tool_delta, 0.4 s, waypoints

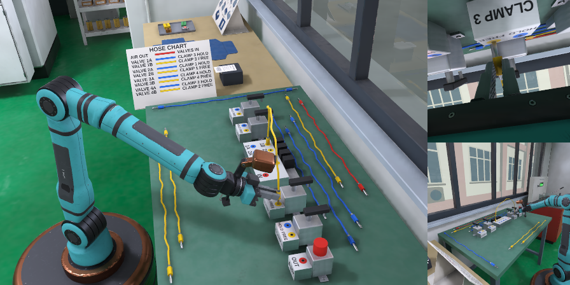R 133 913 1056, 88 45 15, -16 0 99, 12. Base. Camera 1001, -4 55 83, 100 7 0

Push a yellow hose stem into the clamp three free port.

R510500505500500500488 B500500500
